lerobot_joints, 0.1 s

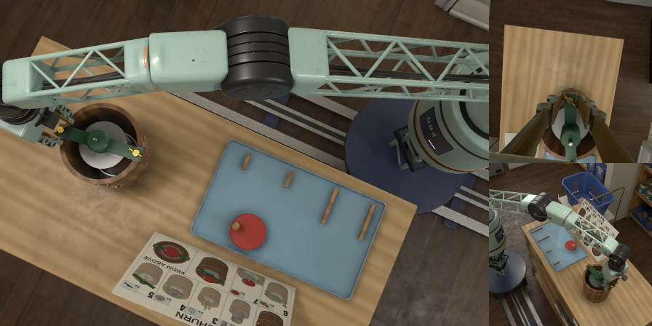R joints 19 65 41 0 74 -151, 1047 -340 236, 0 0 -100, -74 -67 0, 44. Torso joints 215. Base. Camera 738 70 1506, -6 -13 -99, -93 37 1
{"j1.pos": 18.5, "j2.pos": 64.9, "j3.pos": 40.7, "j4.pos": 0.2, "j5.pos": 74.4, "j6.pos": -150.8, "grip.pos": 25, "t1.pos": 215.1, "forward.pos": 0.0, "left.pos": 0.0, "turn_left.pos": 0.0}

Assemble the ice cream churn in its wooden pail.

{"j1.pos": 18.5, "j2.pos": 65.0, "j3.pos": 40.5, "j4.pos": 0.2, "j5.pos": 74.6, "j6.pos": -166.4, "grip.pos": 25, "t1.pos": 215.1, "forward.pos": 0.0, "left.pos": 0.0, "turn_left.pos": 0.0}
